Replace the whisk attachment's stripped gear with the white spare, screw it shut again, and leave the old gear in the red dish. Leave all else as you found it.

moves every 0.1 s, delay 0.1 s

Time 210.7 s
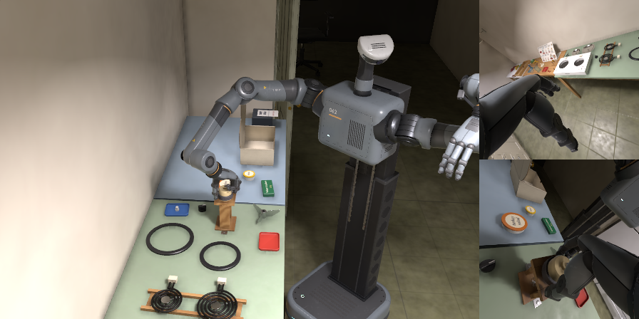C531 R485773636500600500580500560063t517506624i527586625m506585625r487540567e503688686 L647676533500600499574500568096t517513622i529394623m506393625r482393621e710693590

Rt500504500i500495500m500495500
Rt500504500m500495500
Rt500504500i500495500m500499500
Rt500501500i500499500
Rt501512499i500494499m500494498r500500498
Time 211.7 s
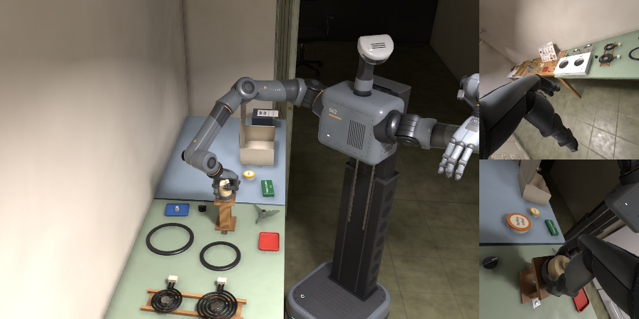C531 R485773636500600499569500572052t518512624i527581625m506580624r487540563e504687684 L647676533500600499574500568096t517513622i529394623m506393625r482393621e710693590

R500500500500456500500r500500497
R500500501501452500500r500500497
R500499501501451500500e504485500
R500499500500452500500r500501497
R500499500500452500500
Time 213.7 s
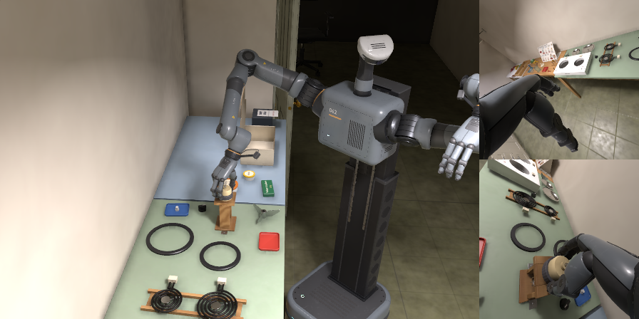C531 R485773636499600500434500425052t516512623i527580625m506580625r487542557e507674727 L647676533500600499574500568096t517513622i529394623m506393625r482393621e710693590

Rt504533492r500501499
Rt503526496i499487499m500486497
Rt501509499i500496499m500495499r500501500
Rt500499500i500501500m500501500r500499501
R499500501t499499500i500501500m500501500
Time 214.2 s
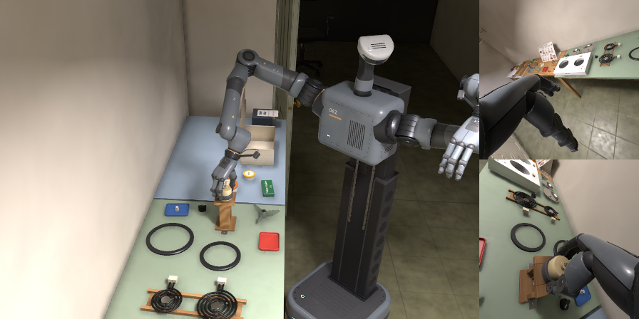C531 R485773636499600500434500425053t517512624i527581625m506581625r486543556e507674728 L647676533500600499574500568096t517513622i529394623m506393625r482393621e710693590

Rt499498500i500501500m500502500
Rt499498500i500502500m500502500
Rt500494500i501505500m500505500r500500501
Rt500493500i501509500m500507500r500499505
Rt500495500i501506500m500505500r500498506
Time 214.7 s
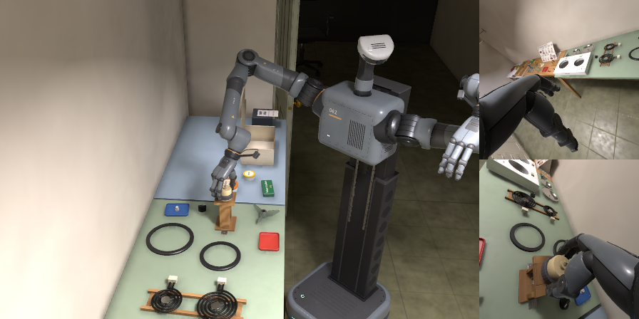C531 R485773636500600500433500426066t517505624i527587625m506587625r487542559e507674728 L647676533500600499574500568096t517513622i529394623m506393625r482393621e710693590

Rt500499500i500502500r500498506
R500500500500502499500r500500505
R500500500500511499500
R500500500500522500500
R500500500500535500500r500500501
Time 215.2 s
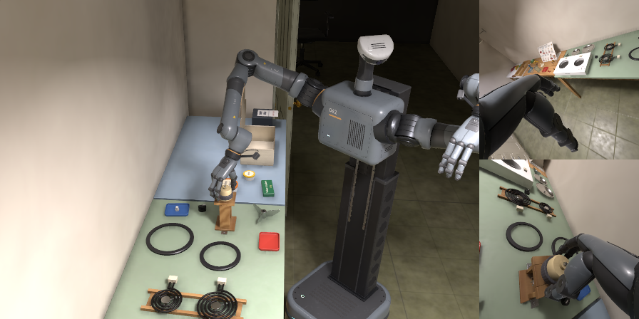C531 R485773637501600500425501434069t517504624i527589625m506589625r487541566e507674727 L647676533500600499574500568096t517513622i529394623m506393625r482393621e710693590

R500499499500544500500
R501499498500547501500e493499458
R500500499501548501500
R500500500501549500500
R501500500501549500500
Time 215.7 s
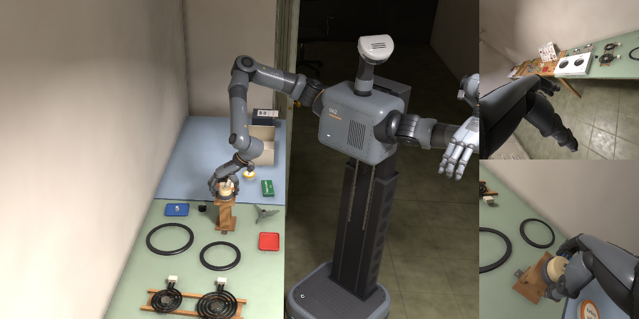C531 R485773636500600499401500513069t517504624i527589625m506589625r487540566e504675710 L647676533500600499574500568096t517513622i529394623m506393625r482393621e710693590

R500500500500548500500
R500500500500548500500
R500500500501548500500e501514471
R501500499500547500500
R500500500500547500500
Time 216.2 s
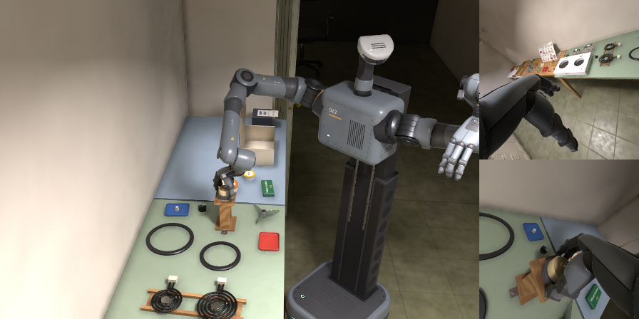C531 R485773636500600500450500587069t517504624i527589625m506589625r487540566e503682692 L647676533500600499574500568096t517513622i529394623m506393625r482393621e710693590

R500501501500548499500
R499500501500547500500
R499500501500547500500
R500500500499548500500
R500500500499546500500
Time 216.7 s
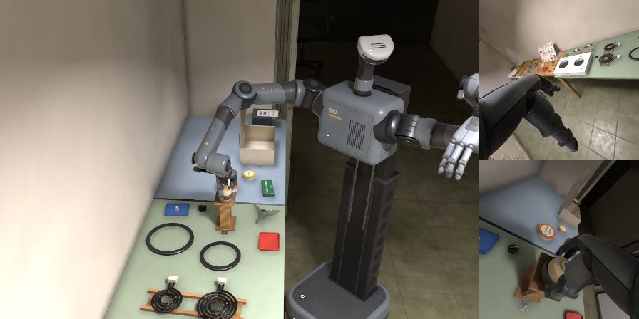C531 R485773636500600500547500588069t517504624i527589625m506589625r487540566e502694688 L647676533500600499574500568096t517513622i529394623m506393625r482393621e710693590

R500500501500539500500
R500500501500528500500
R499500500500515500500
hold
hold
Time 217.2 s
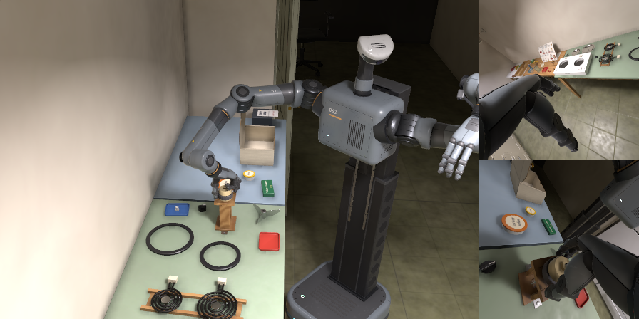C531 R485773636500600500581500559069t517504624i527589625m506589625r487540566e501698692 L647676533500600499574500568096t517513622i529394623m506393625r482393621e710693590

hold
Rt500503500i500497500m500497500
R500500501t500505500i500495500m500495500
hold
Rt500505500i500495500m500495500
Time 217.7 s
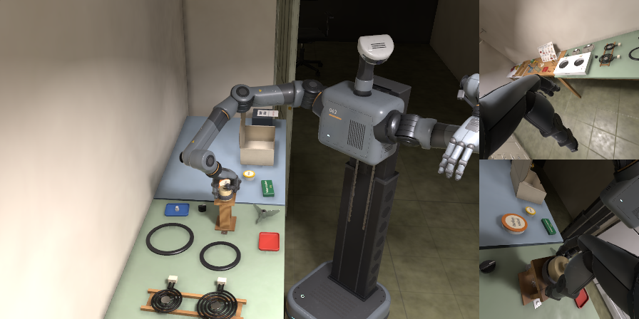C531 R485773636500600500580500560063t517507624i527586625m506586625r487540566e501698692 L647676533500600499574500568096t517513622i529394623m506393625r482393621e710693590

Rt500504500i500495500m500495500
Rt500504500i500495500m500495500
Rt500499500i500495500m500495500
Rt500506500i500497500m500497499
Rt501514499i500494500m500494499r500500497
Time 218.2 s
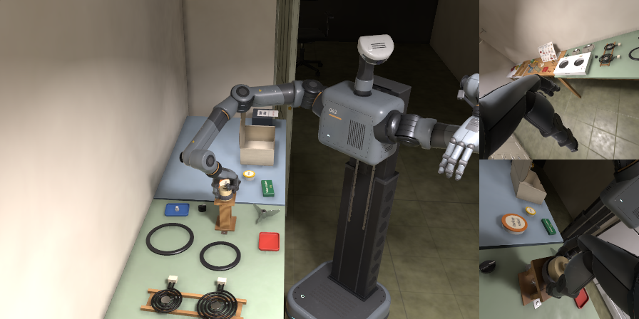C531 R485773636500600500580500560055t517509624i527581625m506581625r487540566e501698692 L647676533500600499574500568096t517513622i529394623m506393625r482393621e710693590

Rt501522497i499492499m500492497
R500500500500498500500m500491498r500500497
R500499500500489500500t502521497i499489499m500489498r500500497
R501499500500478500500r500500497e503491491
R501499500500466500500
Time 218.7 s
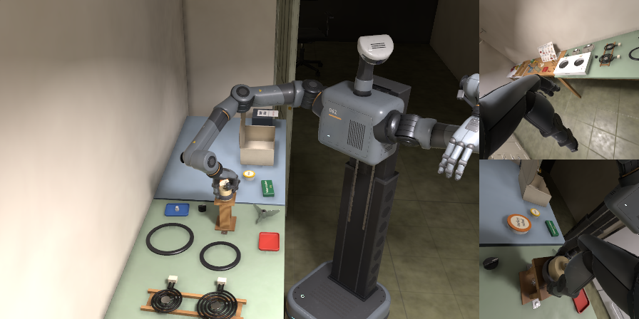C531 R485773636500600500573500569052t517512623i527581625m506581625r487540562e501698691 L647676533500600499574500568096t517513622i529394623m506393625r482393621e710693590

R500499500500456500500r500500497
R500499500500452500500
R500499500500452500500
R500499500500453500500t501521497r500501498
R500499500500453500500
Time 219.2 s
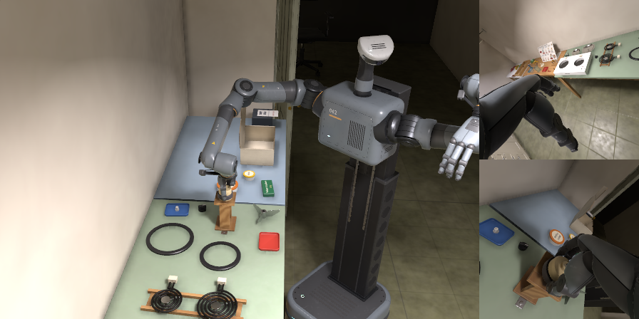C531 R485773636500600500497500600052t517512624i527581625m506580625r487540559e503690687 L647676533500600499574500568096t517513622i529394623m506393625r482393621e710693590

R500499500500452500500e501479513
R500499500500452501500r500501499
R501499501500453500500
R501499501500453500500
R500499501500453500500
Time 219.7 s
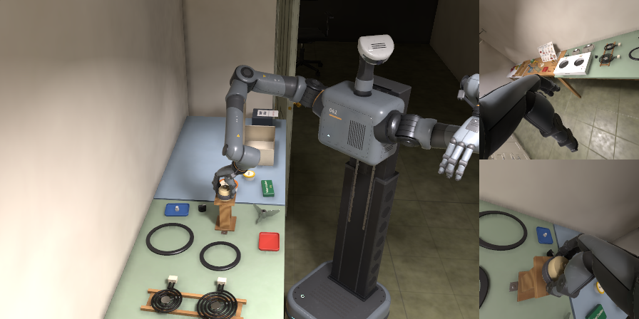C531 R485773636500600500419500558052t517512624i527581625m506580625r487542557e503680696 L647676533500600499574500568096t517513622i529394623m506393625r482393621e710693590

R500499501500452500500e503486535
R500499501500453500500
R500499502500453500500
R500499502500452499500
R500499502500454499500
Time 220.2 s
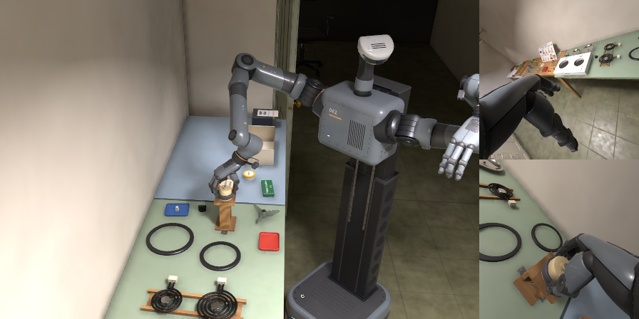C531 R485772636500600501408500462052t517512624i527581625m506580625r487542557e505674720 L647676533500600499574500568096t517513622i529394623m506393625r482393621e710693590

R500500502499462500500e507500528
R500500502499472500500t499520497r500501499
R499499501500485499500
R499499501500496499500
hold
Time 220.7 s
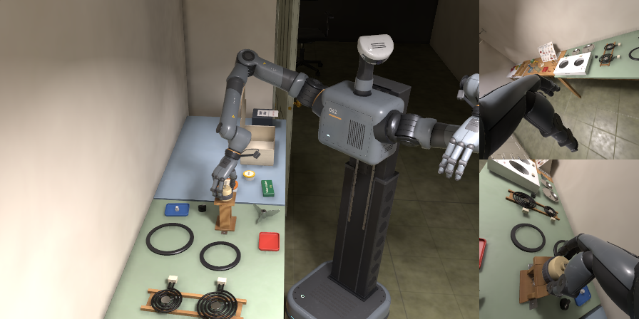C531 R485772636500600500433500425052t516512623i527581625m506581625r486543556e507674728 L647676533500600499574500568096t517513622i529394623m506393625r482393621e711693590

hold
Rt500510499i500494499m500494499
Rt501500500i500499500m500499500
Rt500499500i500501500m500501500
Rt500499500i500502500m500502500
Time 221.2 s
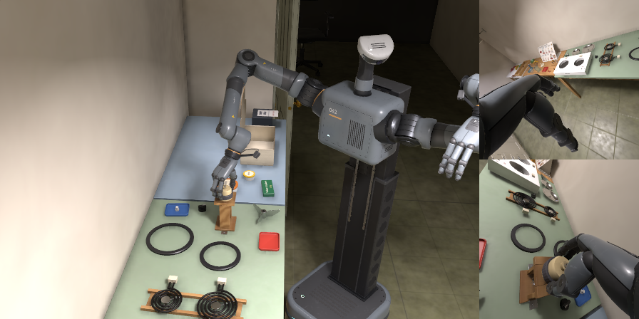C531 R485772636500600500433500426054t517511623i527582625m506582625r486543556e507675728 L647676533500600499574500568096t517513622i529394623m506393625r482393621e711693590

Rt499498500i500502500m500502500
Rt500498500i500503500m500503500
Rt500493500i501507500m500506500r500498504
Rt500495500r500499505
Ri500503500r500499505
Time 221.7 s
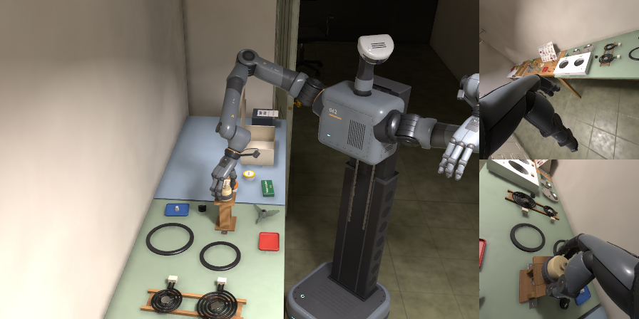C531 R485772636500600500433500426064t517507624i527588625m506587625r487542558e507675729 L647676533500600499574500568096t517513622i529394623m506393625r482393621e710693590

Rr500499506
R500500500500506500500r500499505
R500501500500516500500r500499505
R500500500500528500500
R500500499500540500500
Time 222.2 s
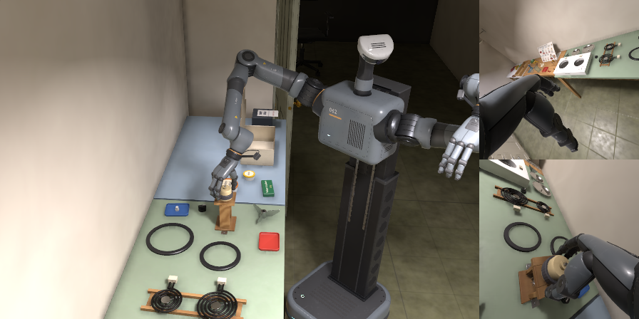C531 R485772637501600500417500444069t516504624i527589625m506589625r487541566e506675725 L647676533500600499574500568096t517513622i529394623m506393625r482393621e710693590

R500500499500547500500e493498461
R500500499501548500500
R500499499501548501500m500500499
R500500500501548500500
R500500500500549500500
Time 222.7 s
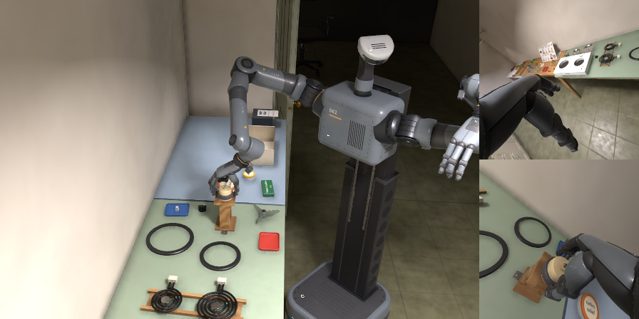C531 R485772636500600500405500530068t516504624i527589625m506589624r487540567e503676704 L647676533500600499574500568096t517513622i529394623m506393625r482393621e710693590

R500501501500549500500
R500500500501548500500e500514470
R500500500500548499500
R500500500500547500500
R500501500500547500500
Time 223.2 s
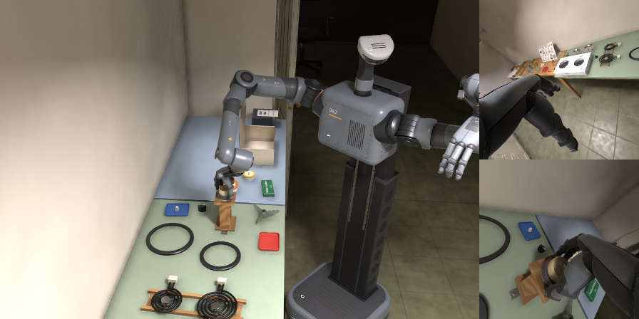C531 R485772636500600500459500591069t516504624i527589625m506589624r487540567e503683691 L647676533500600499574500568096t517513622i529394623m506393625r482393621e710693590

R500500500500547500500
R500500501500548500500
R500500500500548500500
R500501500500547500500e498513505
R499500501499542500500
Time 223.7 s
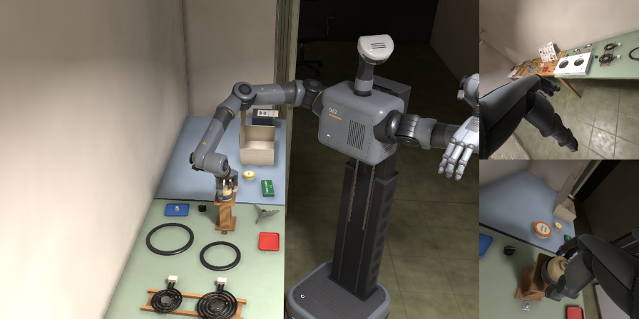C531 R485772636500600500547500588069t516504624i527589625m506589624r487540567e502694687 L647676533500600499574500568096t517513622i529394623m506393625r482393621e710693590

R499500501499533500500
R500500501500522500500
R500500501500509500500
hold
hold
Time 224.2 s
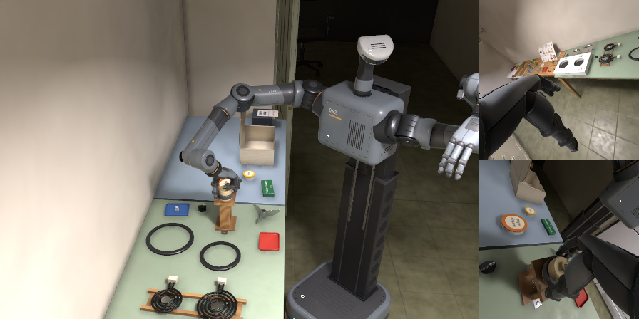C531 R485772636500600500581500559069t516504624i527589625m506589624r487540567e501697692 L647676533500600499574500568096t517513622i529394623m506393625r482393621e710693590

hold
R500500500500500500500t500503500i500499499m500497500
Rt500505500i500496499m500495500
Ri500496500
Rt500505500i499494500m500495500
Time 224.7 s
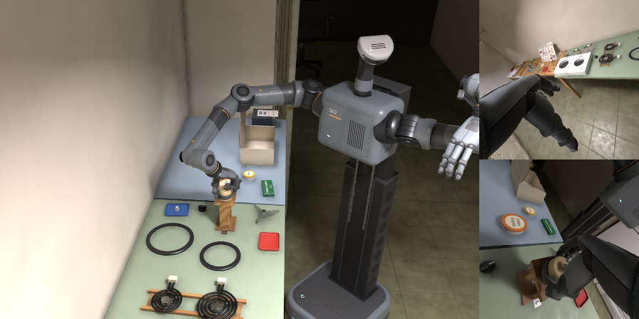C531 R485772636500600500580500559063t516507624i527587624m506586624r487540567e501697691 L647676533500600499574500568096t517513622i529394623m506393625r482393621e710693590

Rt500505500i499494500m500495500
Rm500495500
Rt500499500i500495500m500500501
Rt501506500i500497500m500498500r500500499
Rt501515499i500494500m500494499r500500497
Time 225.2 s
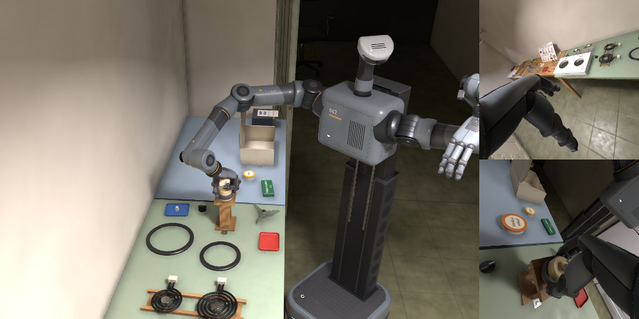C531 R485772636500600500580500560056t516509624i527581624m506582625r487540567e501697691 L647676533500600499574500568096t517513622i529394623m506393625r482393621e710693590

Rt501522498i499491500m500490498
R500500500500498500500i499491499r500500497
R500500500500489500500t501521497i499489499m500489498r500500497
R501500500500478500500r500500497
R501500500500465500500r500500497
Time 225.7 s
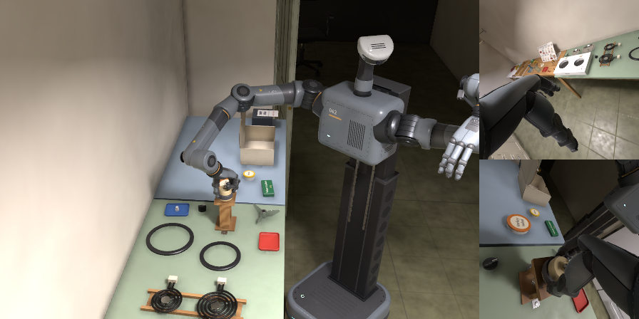C531 R485772636500600500569500572053t516512624i527580625m506581625r487541562e501696690 L647676533500600499574500568096t517513622i529394623m506393625r482393621e710693590

R501500500500456500500r500500497
R501499500500452500500
R501499500500451500500r500501497
R501500500500452500500e502480504
R501499500500452501500
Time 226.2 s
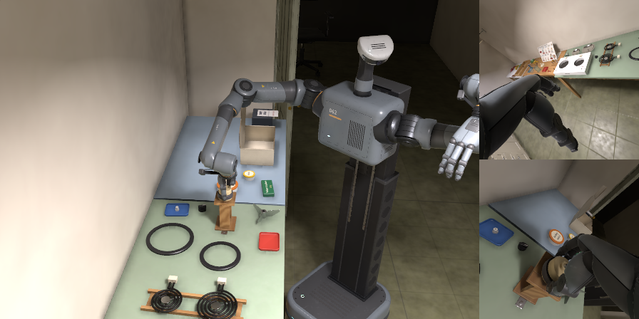C531 R485772636501600500489500599052t517512624i527580625m506581625r487541558e503688688 L647676533500600499574500568096t517513622i529394623m506393625r482393621e710693590

R501499500500451501500
R501499501500451500500r500501499
R501499501500451500500
R501499501500452500500e502482526
R501499501500452500500
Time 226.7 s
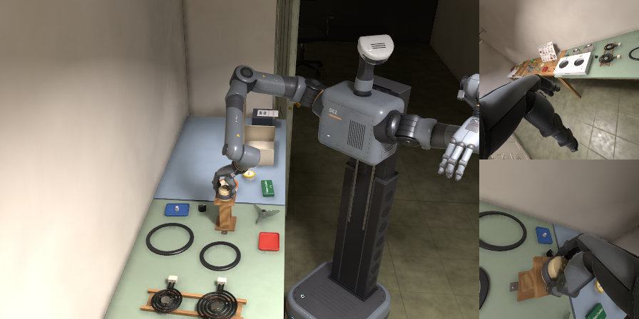C531 R485772636500600500414500551052t517512624i527580625m506581625r486542556e503678699 L647676533500600499574500568096t517513622i529394623m506393625r482393621e710693590

R501499501500452500500
R500499501500451500500
R500500502500451500500
R500500502500452500500e507497542
R500500502500453500500
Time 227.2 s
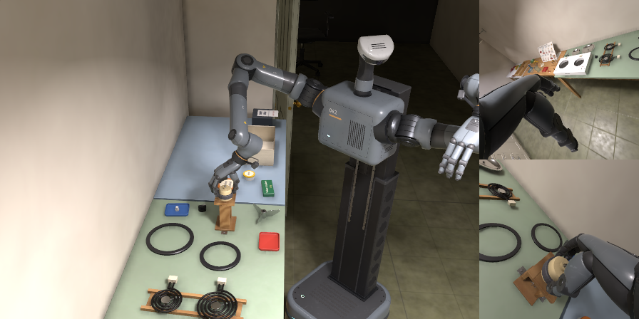C531 R485772636500600501407500463052t517512624i527581625m506581625r486542556e505674720 L647676533500600499574500568096t517513622i529394623m506393625r482393621e710693590

R500500502500460500500
R500500502499471499500
R500500501499484499500
hold
hold
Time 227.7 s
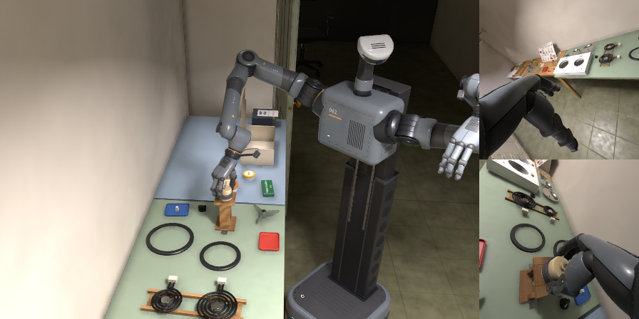C531 R485772636500600500433500426052t517512624i527581625m506581625r486542556e507675729 L647676533500600499574500568096t517513622i529394623m506393625r482393621e710693590

hold
Rt500510499i500494500m500494499
Rt501500500i500500501m500499500
Rt500499500i500501500m500501500
Rt500499500i500501500m500502500
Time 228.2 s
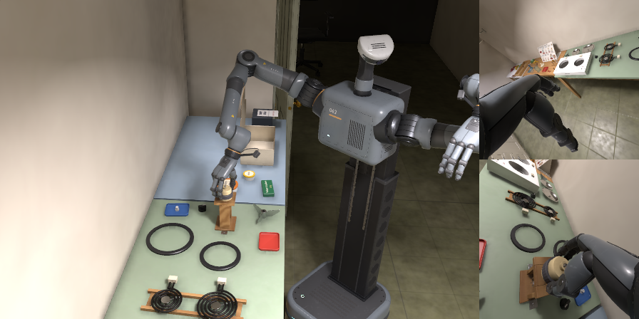C531 R485772636500600500433500426055t517511624i527582625m506582625r486542556e507675729 L647676533500600499574500568096t517513622i529394623m506393625r482393621e710693590

R500500501t500498500i500502499m500502500
Rt500497500i500502500m500502500
Rt500493500i501507500m500506500r500499504
Rt500495500r500498506
Ri500504500m500504500r500497507
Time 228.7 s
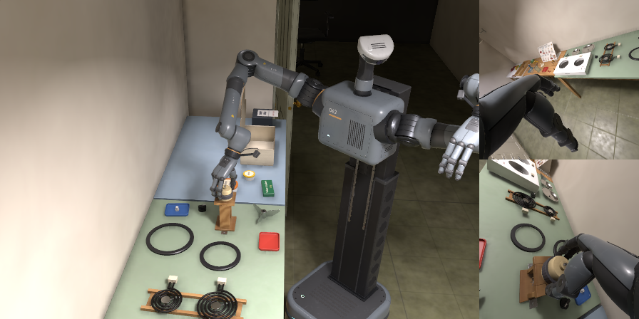C531 R485772636500600500433500426065t517506624i527587625m506587625r487542558e507675729 L647676533500600499574500568096t517513622i529394623m506393625r482393621e710693590

Rr500499506
R500500500500506500500i500499500r500500504
R500500500500517500500r500501503
R500500499500529500500r500500502e495496480
R500499499500540500500
